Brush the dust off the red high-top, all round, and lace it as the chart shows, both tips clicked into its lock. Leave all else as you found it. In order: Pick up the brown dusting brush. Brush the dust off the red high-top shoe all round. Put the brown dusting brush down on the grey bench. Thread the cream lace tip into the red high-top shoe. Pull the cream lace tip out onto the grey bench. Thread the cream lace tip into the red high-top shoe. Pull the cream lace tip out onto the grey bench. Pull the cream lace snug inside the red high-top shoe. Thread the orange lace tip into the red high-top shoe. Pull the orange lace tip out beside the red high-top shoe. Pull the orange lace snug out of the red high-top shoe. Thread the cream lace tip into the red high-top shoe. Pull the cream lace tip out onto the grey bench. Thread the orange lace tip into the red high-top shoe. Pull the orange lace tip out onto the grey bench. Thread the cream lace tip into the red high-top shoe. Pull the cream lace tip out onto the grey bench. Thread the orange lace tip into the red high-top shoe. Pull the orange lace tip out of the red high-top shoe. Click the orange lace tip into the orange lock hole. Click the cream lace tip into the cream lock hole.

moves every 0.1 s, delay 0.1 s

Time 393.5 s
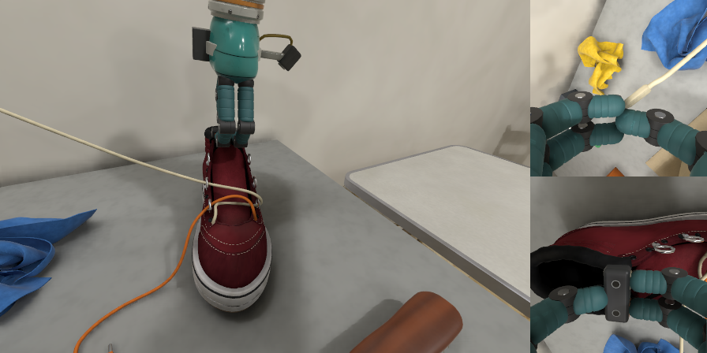C530 R487529332483598509529514405014t500484629i512515630m488514631e568469303 L401481294463587533570550449000t500507629i512496630m488497630e381420214 E488530

hold
R500500501500500500500
hold
hold
hold
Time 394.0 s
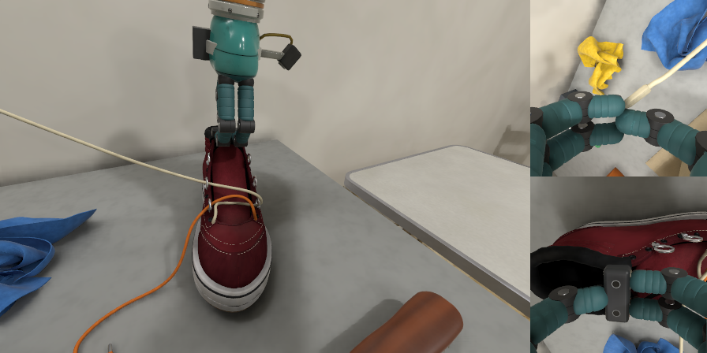C530 R487528331484598508528513405014t500484629i512515630m488514631e568469302 L401481294463587533570550449000t500507629i512496630m488497630e381420214 E488530

R500500500500500500500
hold
hold
hold
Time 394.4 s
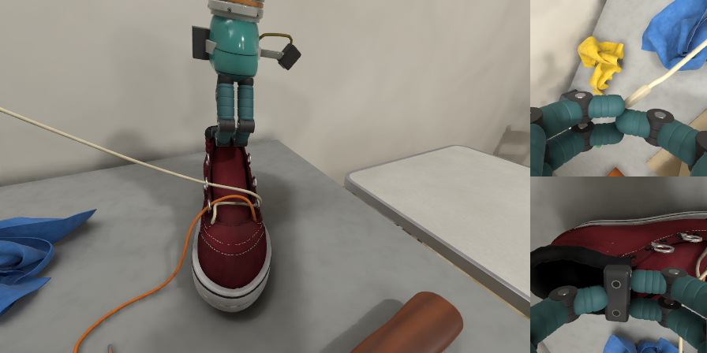C530 R487528331484598508528512405013t500484629i512515631m488514631e567469302 L401481294463587533570550449000t500507629i512496630m488497630e381420214 E488530

Rt500517488i500482489
Rt500509495i500491495m500493496
Rt500499500i500499500m500500501
Rt500498500i500501500m500502500
Rt500497500i500503500m500503500
Rt500497499i500504499m500504499
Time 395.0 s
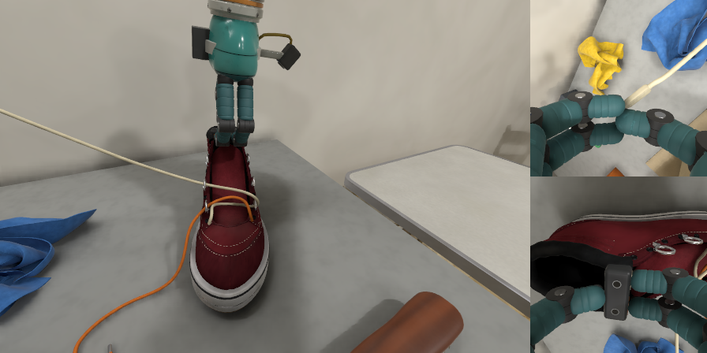C530 R487528332484598508528512405016t500482630i512516631m488514632e567469302 L401481294463587533570550449000t500507629i512496630m488497630e381420214 E488530

Rt500493499i500508500m500509500
Rt500493499m500508500
Rt500495500i500504500
Rt500499500
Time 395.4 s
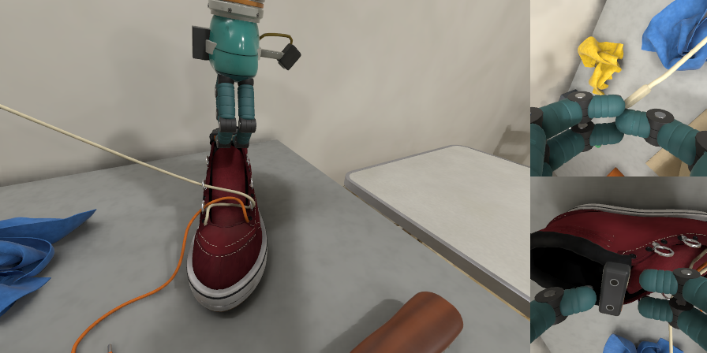C530 R487528331484598508529513405032t500474629i512524631m488523631e568469302 L401481294463587533570550449000t500507629i512496630m488497630e381420214 E488530

Rt500501500
Rt500502500
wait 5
R501495500502500500500t500505500i500495500m500494499 L499499499
R502490501502502501500 L497498499
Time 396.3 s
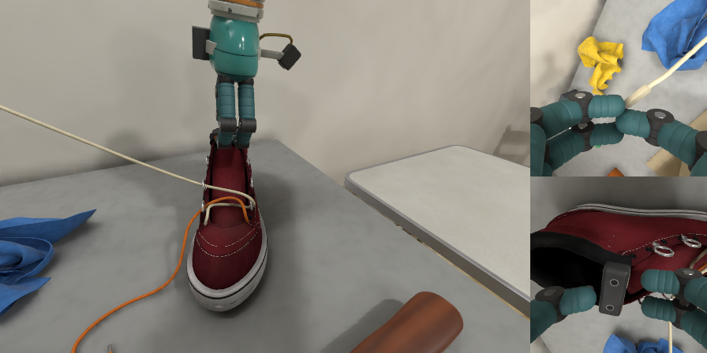C530 R487528331484598508529513405032t500475629i512524631m488524631e568469302 L401481294463587533570550449000t500507629i512496630m488497630e381420214 E488530

R510485498500512501500i500495500 L495496498
R519483494497524502500t500503500i500495500m500495500 L494496498
R528485489495537503500i500496500m500496500 L494496498
R536490487494547504500t500503500i500497500 L495496499
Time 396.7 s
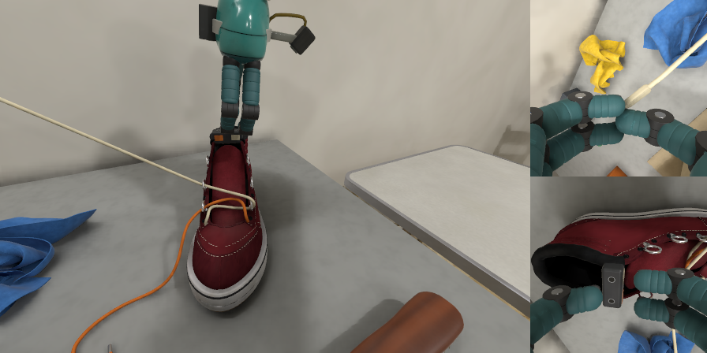C530 R491523330484598511511513401021t500480629i512518631m488518630e573466302 L399479294463587533570550449000t500507629i512496630m488497630e380420212 E488530

R539491486494552504500t500501500i500499500m500499500e537492492 L496497499
R539491486494552504500t500502499i500497499m500497499e535491491 L497498499
R537492486495552505500t500502500i500499500m500499500e533493489 L497498499
R535495486495553506500t500503499i500498499m500498499e532496488 L497498500
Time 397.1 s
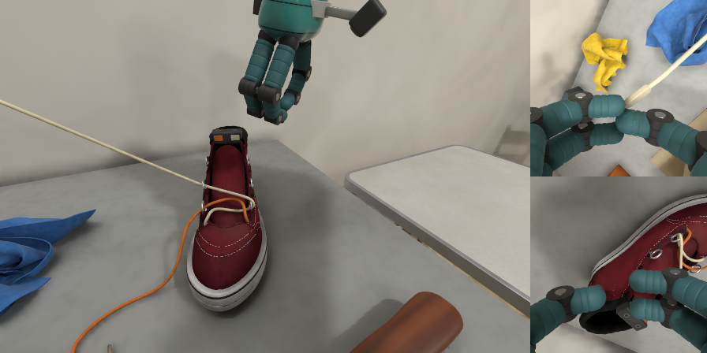C530 R507518325487598514443504418016t500482629i512515630m488515630e587463299 L397478293463587533570550449000t500507629i512496630m488497630e379421211 E488530

R528497488495552506500t500501500i500501500m500501500e525497490
R522503489495552506500e518500492 L499499500
R516505490495552507500m500501501e514502494
R513505490496552507500e512502494
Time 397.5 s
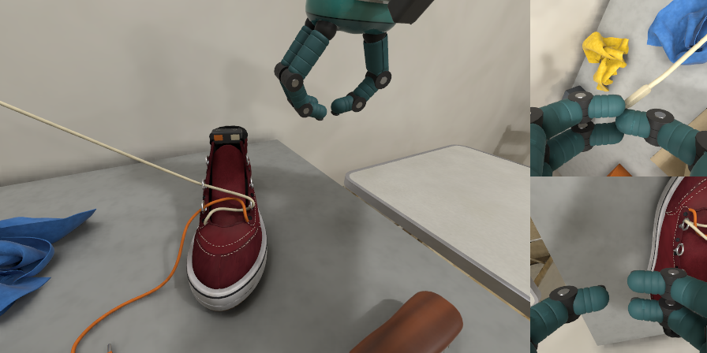C530 R520517319491598516402493482013t500484629i512515630m488515630e599462294 L397477293463587533570549449000t500507629i512496630m488497630e379421211 E488530

R513507490496552507500 L500501499
R513505490497552508500
R514508490497551508500
R514507490498552508500
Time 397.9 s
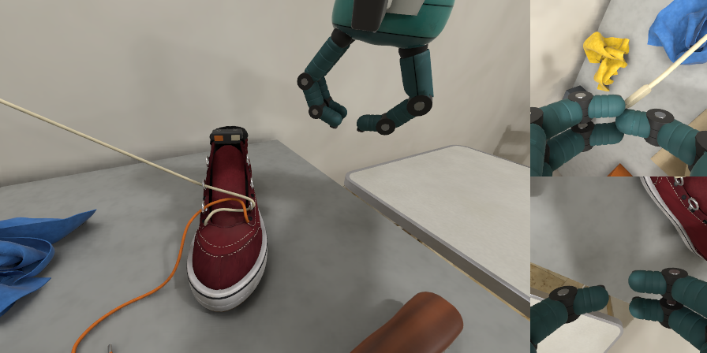C530 R526520315493598517418484555014t500484629i512515630m488515631e604463292 L397477293463587533570550449000t500507629i512496630m488497630e379421210 E488530

R513506490498552508500
R513506490498552508500e510502494
R513506490498552508500e510501494
R513507491499550508500
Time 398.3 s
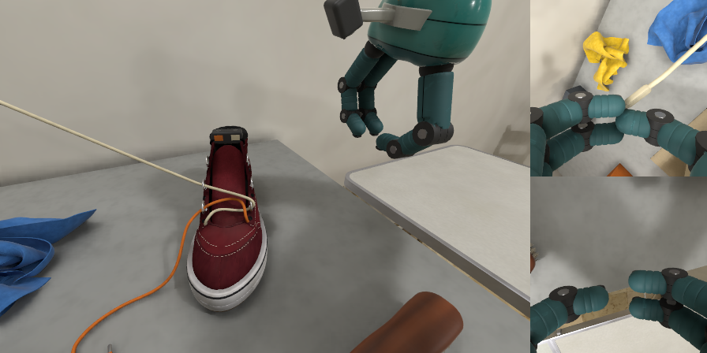C530 R532522311495598519481481596014t500484629i512515630m488515631e608465289 L397477293463587533570550449000t500507629i512496630m488497630e379421210 E488530

R510505493500540507500
R507503495500528505500
R503502497499515503500
hold
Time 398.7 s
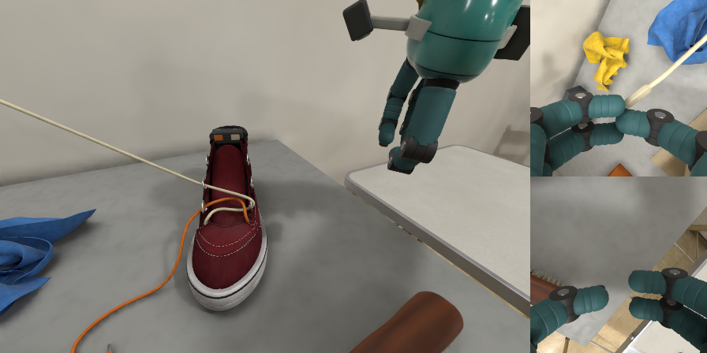C530 R536525307498598520540483590014t500484629i512515630m488515631e612467286 L397477293463587533570550449000t500507629i512496630m488497630e379421210 E488530

R500500500
hold
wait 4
L500500499
hold
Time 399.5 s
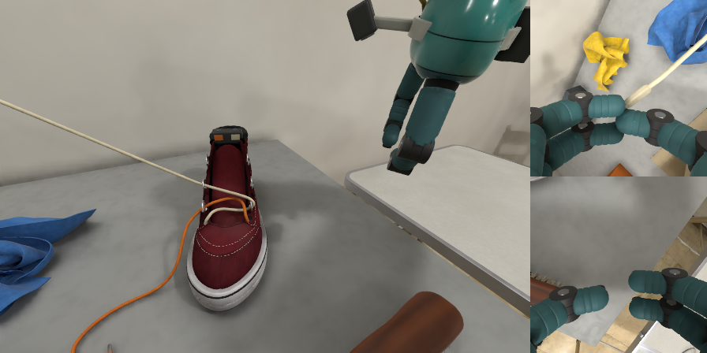C530 R536525307497598519545484588014t500484629i512515630m488515631e612467286 L397477293463587533570550449000t500507629i512496630m488497630e379421210 E488530

hold
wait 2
L499499500
L498499500
L497498500
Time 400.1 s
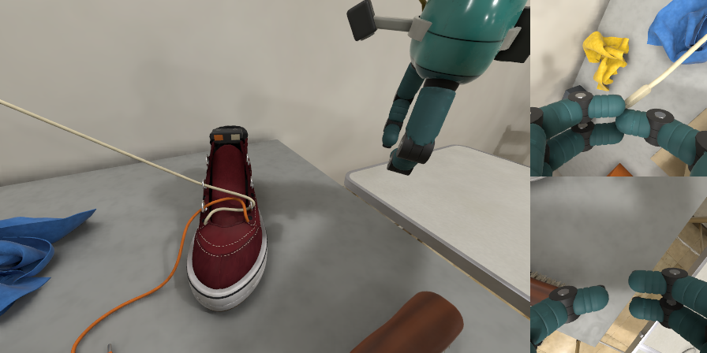C530 R536525307497598519545484588014t500484629i512515630m488515631e612467286 L396477293463587533570550449000t500507629i512496630m488497630e379421210 E488530

L499497502500501499500
L508493508501502496500
L518489516501504493500
L529484525500506490500
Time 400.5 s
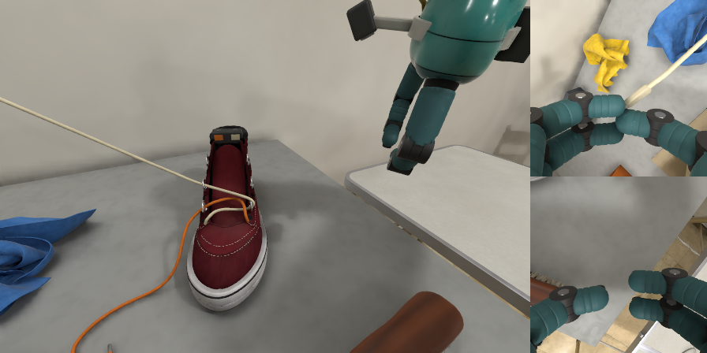C530 R536525307497598519545484588014t500484629i512515630m488515631e612467286 L397475294465587534571548448000t500507629i512496630m488497630e379421210 E488530

L537481531500507488500e515486524
L541481533501507487500e518486527
L541481533501507487500e517489526
L541480533501508487500e516493526
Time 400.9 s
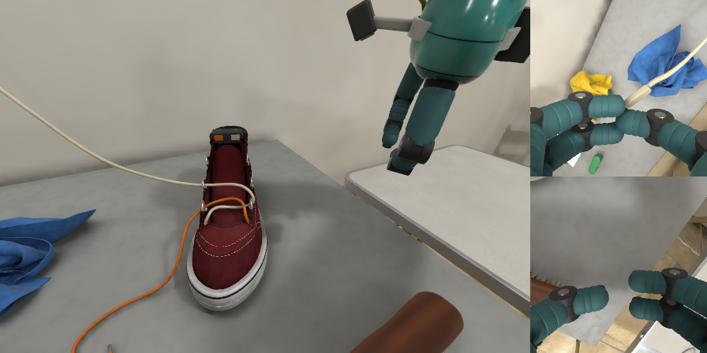C530 R536525307497598519545484588014t500484629i512515630m488515631e612467286 L412468306483591537572537442000t500507629i512496630m488497630e385416220 E488530

L540481533501508487500e517494527
L538493532501507490500
L537503531502506494500
L535518529503505498500
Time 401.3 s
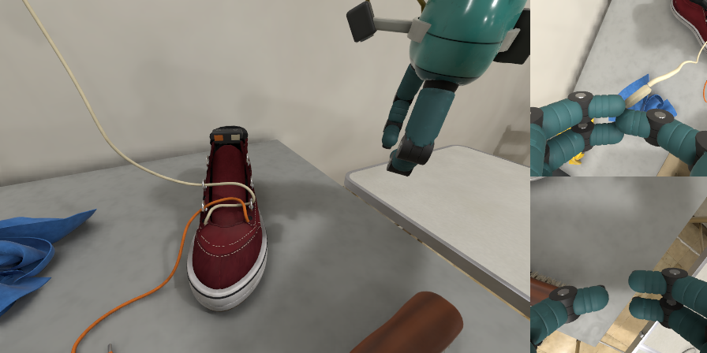C530 R536525307497598519545484588014t500484629i512515630m488515631e612467286 L430461320504592538571525434000t500507629i512496630m488497630e393413232 E488530

L533531528503503502500
L532539527502502504500e524505530
L531540526502502505500e528506531
L528540527503502505500e527511531
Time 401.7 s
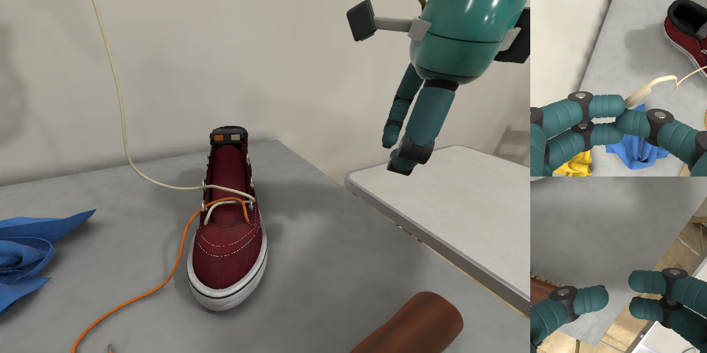C530 R536525307497598519545484588014t500484629i512515630m488515631e612467286 L445473333505591540567527431000t500507629i512496630m488497630e402416246 E488530

L524542528503502504500e526516531
L515545529503500503500e523520529
L507545531504499502500e520523525
L502547531505498502500
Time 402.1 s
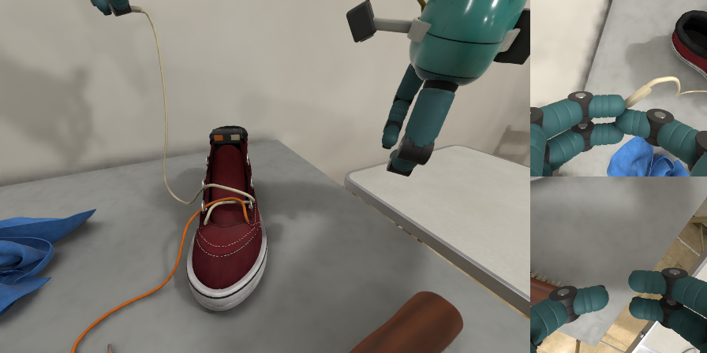C530 R536525307497598519545484588014t500484629i512515630m488515631e612467286 L454489343500590543563533430000t500507629i512496630m488497630e414422259 E488530

L500547530505497501500
L497549528503493499500
L494549525502487496500
L490550519501477489500e512535515
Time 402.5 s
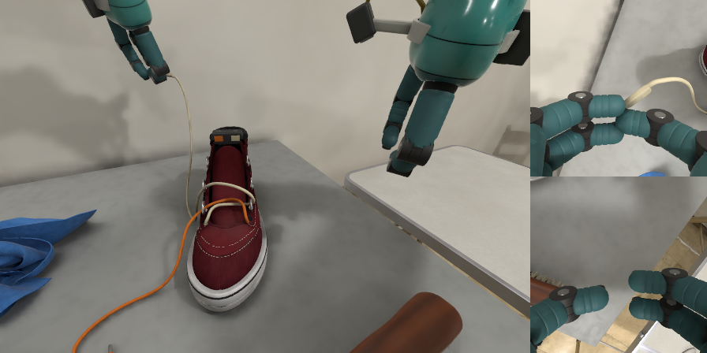C530 R536525307497598519545484588014t500484629i512515630m488515631e612467286 L455512358496588548567537436000t500507629i512496630m488497630e421436269 E488530

L486551511499468483500e508536512
L485549502496463482500e504535509
L487545494493463483500e503532506
L491541484490466485500e502526504
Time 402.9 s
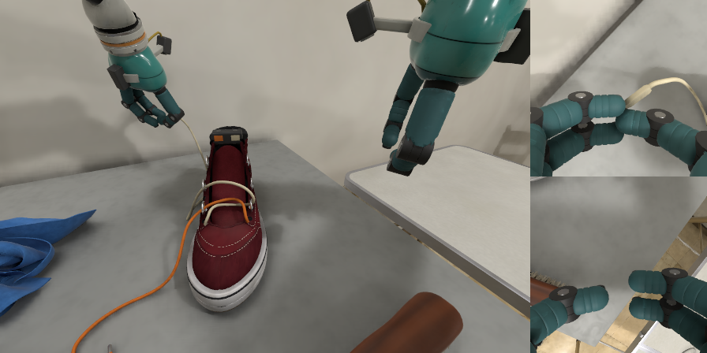C530 R536525307497598519545484588014t500484629i512515630m488515631e612467286 L450533363495590543594519470000t500507629i512496630m488497630e425452275 E488530

L494536478488468487500
L496533474487470490500
L498531472487474492500
L500524472487479494500
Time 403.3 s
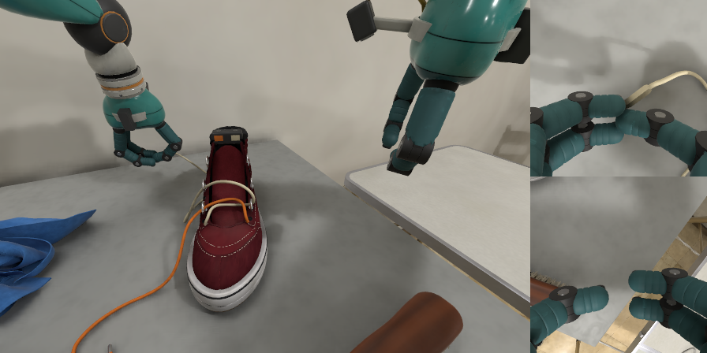C530 R536525307497598519545484588014t500484629i512515630m488515631e612467286 L447548356497596528599500511000t500507629i512496630m488497630e426462276 E488530

L502518471487485496500
L503512473489490498500
L502510475492492499500e496498499
L502506478495496499500e494493499
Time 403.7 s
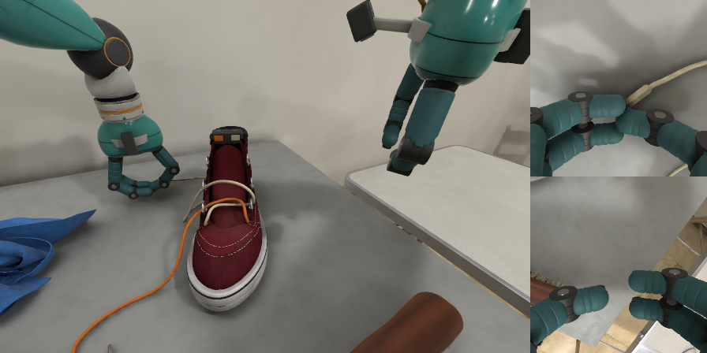C530 R536525307497598519545484588014t500484629i512515630m488515631e612467286 L448558342499600507591497540000t500507629i512496630m488497630e425466275 E488530

L502503480497499499500
L502501482498500500500
L502502483498500500500
L502502486498500500500
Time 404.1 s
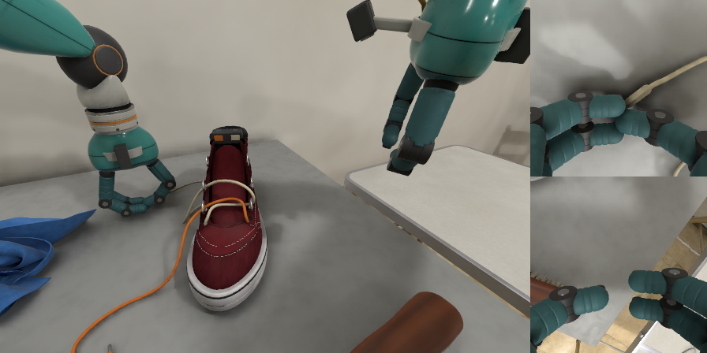C530 R536525307497598519545484588014t500484629i512515630m488515631e612467286 L449560333500600502590499544000t500507629i512496630m488497630e421463274 E488530

L501501491
L501500495
hold
hold
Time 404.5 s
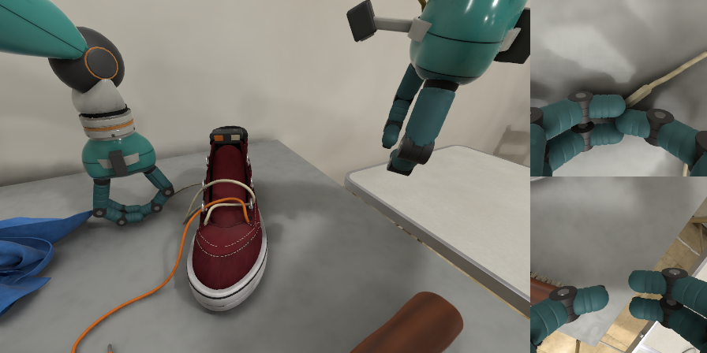C530 R536525307497598519545484588014t500484629i512515630m488515631e612467286 L449561329500600501590500544000t500507629i512496630m488497630e420461274 E488530

hold
Li500501499
Lt500500501i500500499m500501500
Lt500502500i500498500m500498500
Lt500503500i500497500m500497500
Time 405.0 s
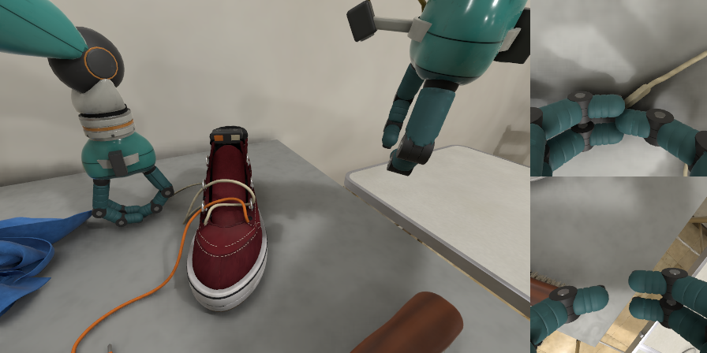C530 R536525307497598519545484588014t500484629i512515630m488515631e612467286 L449561328500600500590500544000t500507629i512496630m488497630e420461274 E488530

Lt500505500i500496500m500495500
Lt500508500i500491500m500490500
Lt500506500
Li500494501m500494501
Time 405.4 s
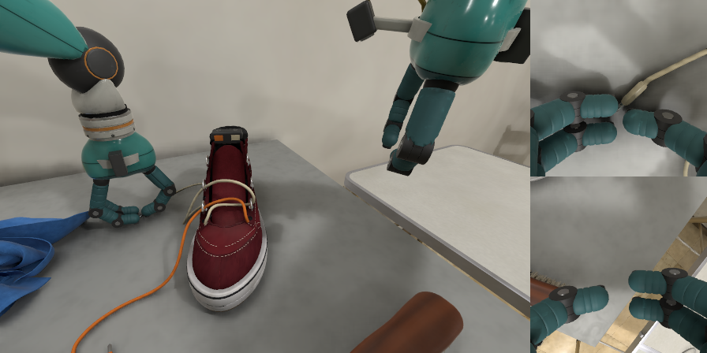C530 R536525307497598519545484588014t500484629i512515630m488515631e612467286 L449561328500600500590500544007t500513629i512489630m488490630e420461274 E488530

Lm500497501
Lt500501501
hold
hold
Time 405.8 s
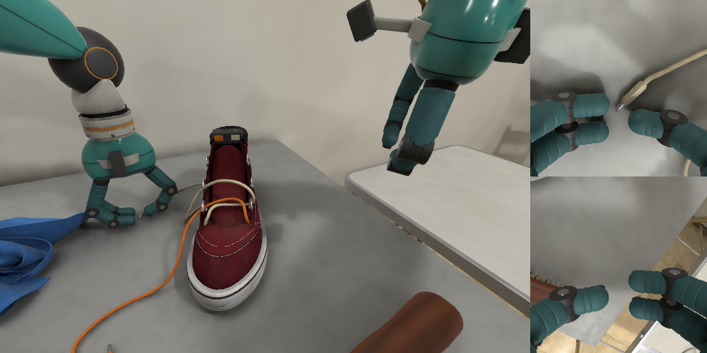C530 R536525307497598519545484588014t500484629i512515630m488515631e612467286 L449561328500600500590500544013t500516629i512486631m488486631e420461274 E488530

L500496500
L500491500
L500486499500505499500
L501484496500511499500
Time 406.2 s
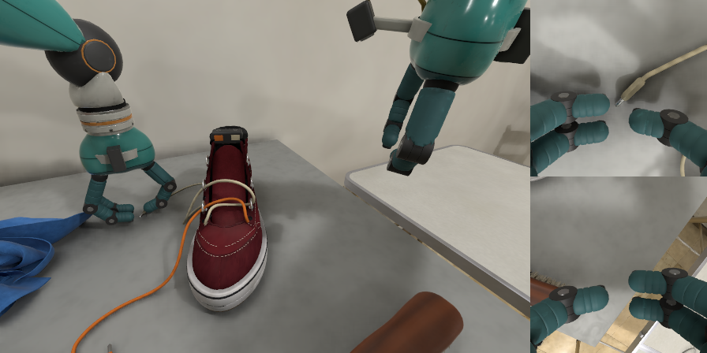C530 R536525307497598519545484588014t500484629i512515630m488515631e612467286 L449558328500600501590500543014t500516630i512485631m488485631e419460273 E488530

L503487489500525500500
L505491482500539500500e491488495
L506494479500547500500e490489495
L507495478500550500500e490492494
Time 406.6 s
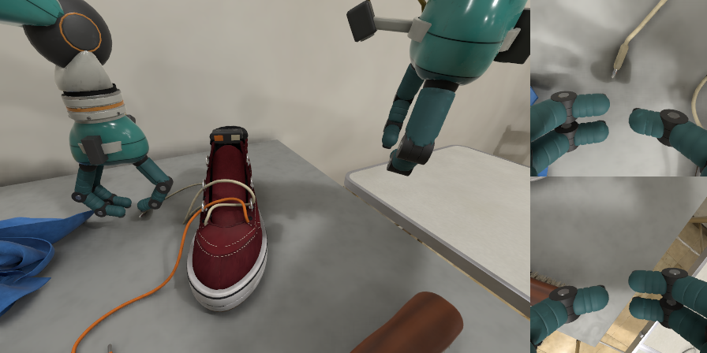C530 R536525307497598519545484588014t500484629i512515630m488515631e612467286 L451553323500600501600500501014t500516630i512485631m488485631e416455272 E488530

L508496477500551500500e489495494
L507494478500552499500e490494494
L507496477499551499500e491496495
L507495478500551500500e492495495
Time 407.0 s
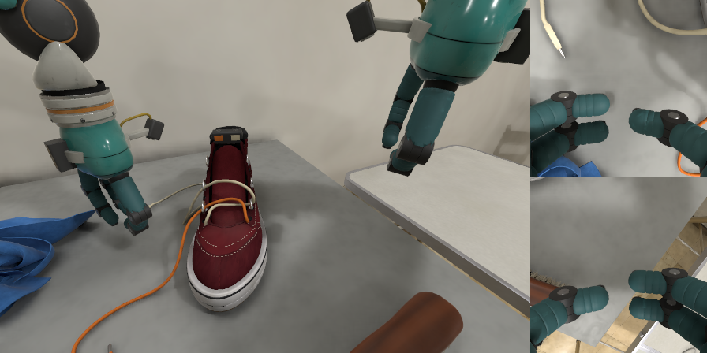C530 R536525307497598519545484588014t500484629i512515630m488515631e612467286 L454551313501600500573500432014t500516630i512485631m488485631e411452269 E488530

L507495478500551500500e492495495
L507496478499551499500e493496495
L507496478499551499500e493496495
L507495477500551500500e494495495
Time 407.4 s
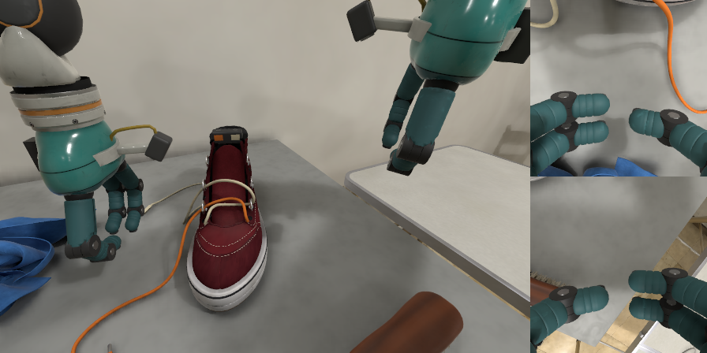C530 R536525307497598519545484588014t500484629i512515630m488515631e612467286 L457549304501600500506500400014t500516630i512485631m488485631e408449267 E488530

L507496477500551500500e495496496
L507495478500551499500e496495496
L507495478500551499500e496495497
L507495478500551500500e497495498
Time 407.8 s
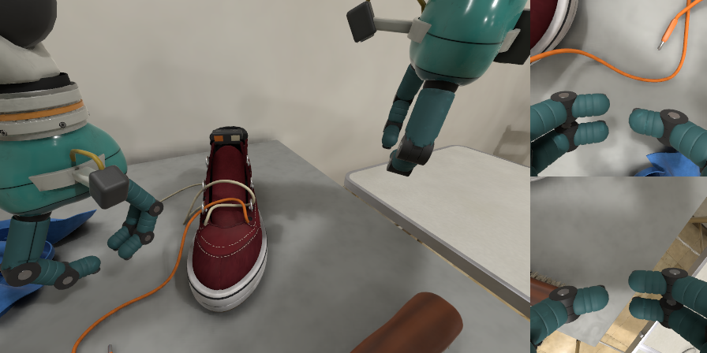C530 R536525307497598519545484588014t500484629i512515630m488515631e612467286 L460547294501600500436501423014t500516630i512485631m488485631e405447265 E488530

L507495478500551500500e499496498
L507495478500551500500e499495498
L506495478500551500500e500495499
L506497478499549500500e501495500
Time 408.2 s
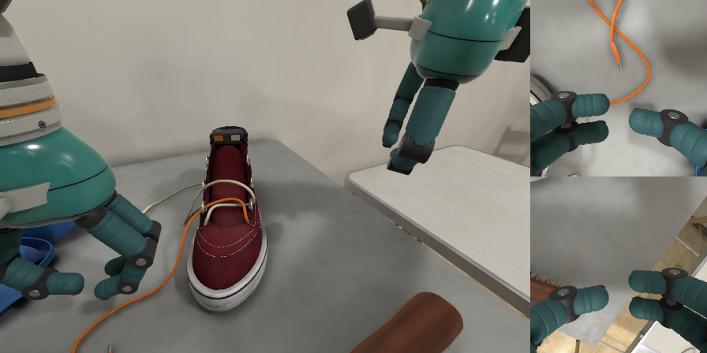C530 R536525307497598519545484588014t500484629i512515630m488515631e612467286 L463545284500600501401501489014t500516630i512485631m488485631e405445264 E488530

L505496484500538499500e501495499
L504497488500526499500
L502499494499514500500
hold
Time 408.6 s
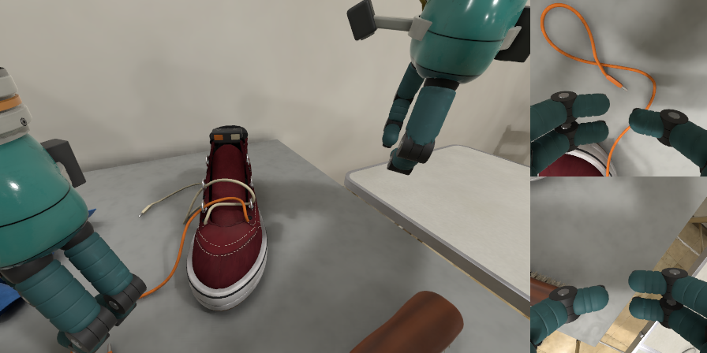C530 R536525307497598519545484588014t500484629i512515630m488515631e612467286 L465544278501600500408501539014t500516630i512485631m488485631e405443264 E488530

hold
hold
hold
hold
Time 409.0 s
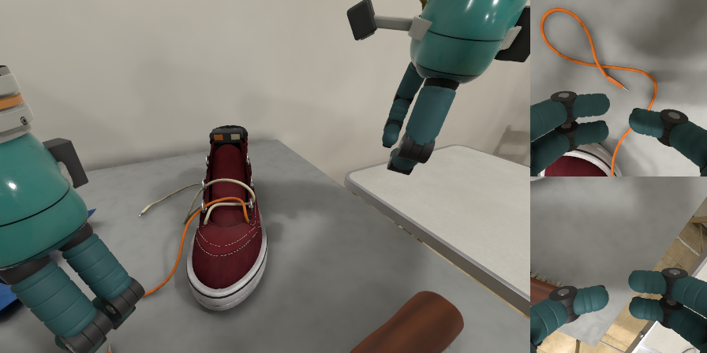C530 R536525307497598519545484588014t500484629i512515630m488515631e612467286 L465543278501600500409501541014t500516630i512485631m488485631e405443264 E488530

hold
hold
hold
hold
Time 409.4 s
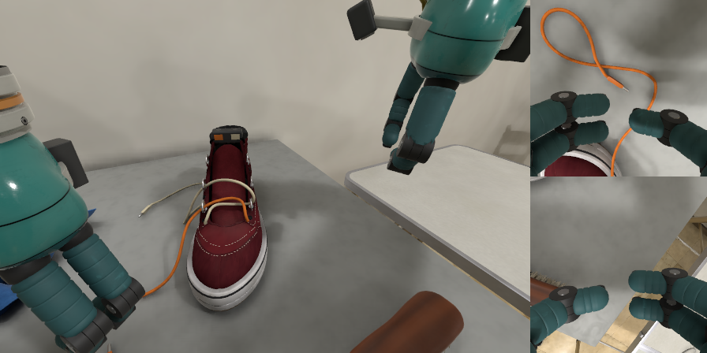C530 R536525307497598519545484588014t500484629i512515630m488515631e612467286 L465544278501600500408501540014t500516630i512485631m488485631e405443264 E488530

Le505493501
Le513483502
L500500500e518477502
Le520477502
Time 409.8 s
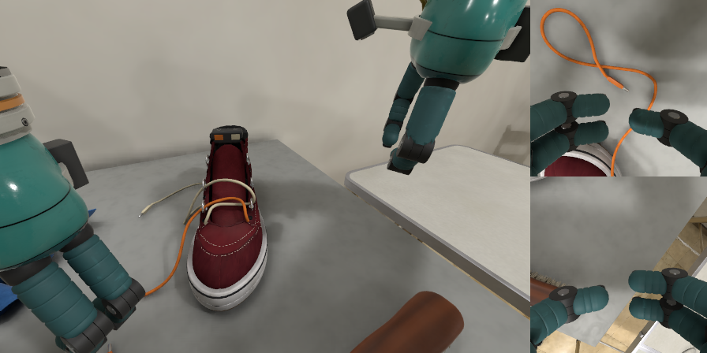C530 R536525307497598519545484588014t500484629i512515630m488515631e612467286 L465544278501600500408501540014t500516630i512485631m488485631e407440264 E488530

Le518481502
hold
hold
hold
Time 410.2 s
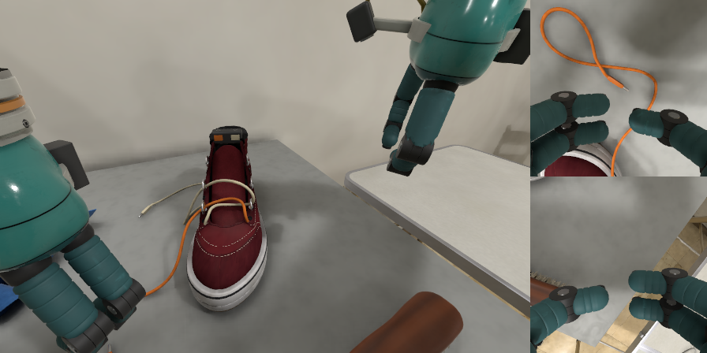C530 R536525307497598519545484588014t500484629i512515630m488515631e612467286 L465544278501600500409501540014t500516630i512485631m488485631e414432265 E488530

L499503500500491500500
L499507500500481501500
L499511501500468501500
L499514502500458501500e505508506
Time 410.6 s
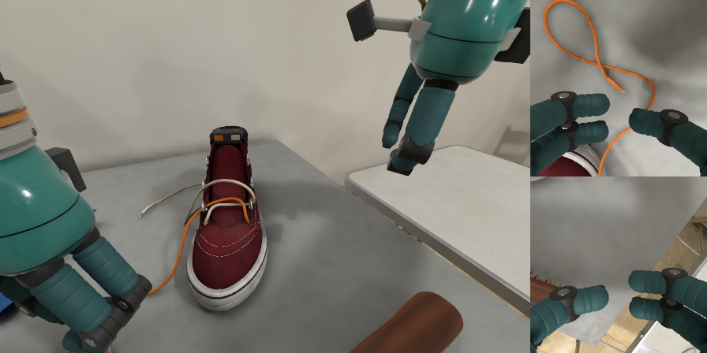C530 R536525307497598519545484588014t500484629i512515630m488515631e612467286 L465546278500600500403500522014t500516630i512485631m488485631e414433265 E488530

L499517502500452501500e505510506
L499517502501451501500e502513506
L499517501501451501500e500514505
L499517501500453500500e499515505
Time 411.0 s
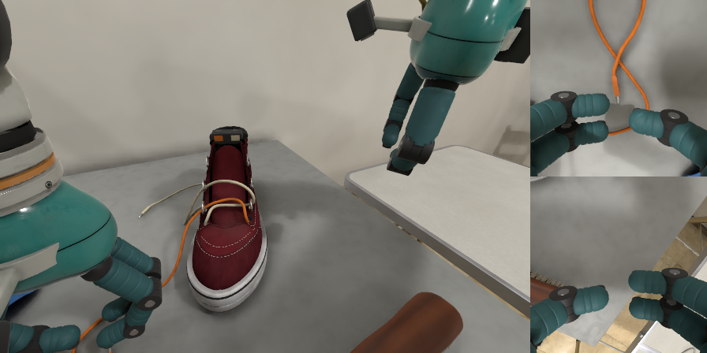C530 R536525307497598519545484588014t500484629i512515630m488515631e612467286 L465553279500600500411500454014t500516630i512485631m488485631e416438268 E488530

L499511502501463500500
L499509500501474500500
L500504500500486500500
hold
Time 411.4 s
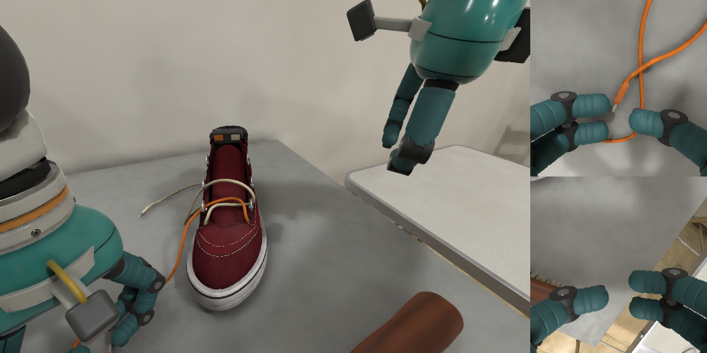C530 R536525307497598519545484588014t500484629i512515630m488515631e612467286 L464558279500600500443500418014t500516630i512485631m488485631e415443269 E488530

hold
hold
L501503500501501500500
L501506501501502500500
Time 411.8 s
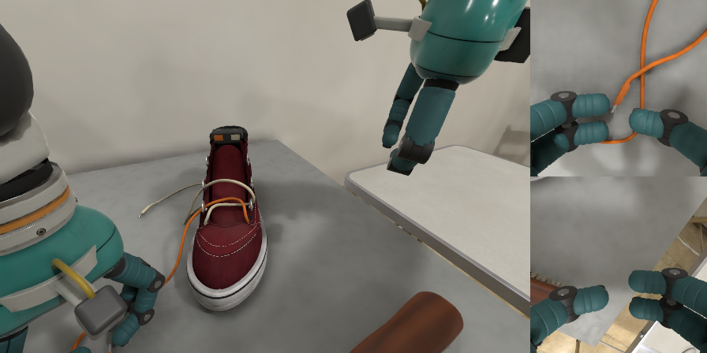C530 R536525307497598519545484588014t500484629i512515630m488515631e612467286 L464558279500600500444500417014t500516630i512485631m488485631e415444269 E488530

L501507500500503500500
L501506500500503500500
L501504500
hold
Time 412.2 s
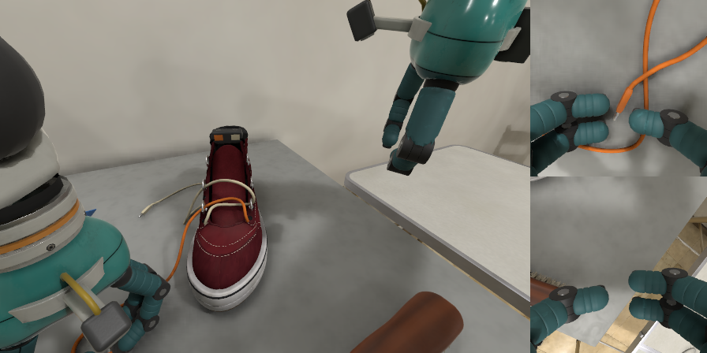C530 R536525307497598519545484588014t500484629i512515630m488515631e612467286 L465560279500600501441500419014t500516630i512485631m488485631e416446270 E488530

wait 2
L500502500
L500505500
L500506500
L500506500
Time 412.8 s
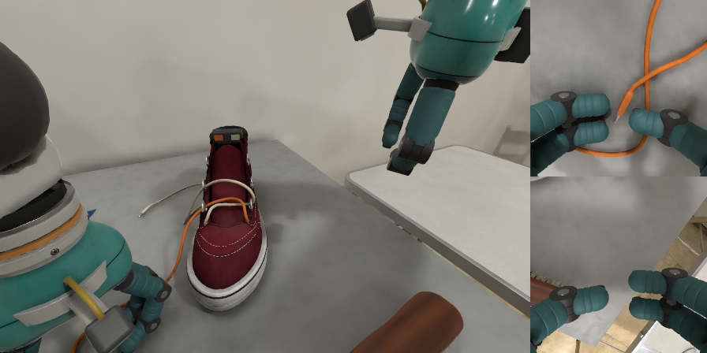C530 R536525307497598519545484588014t500484629i512515630m488515631e612467286 L465562279500600501441500419014t500516630i512485631m488485631e416447271 E488530

L500500500
L500499500
hold
hold
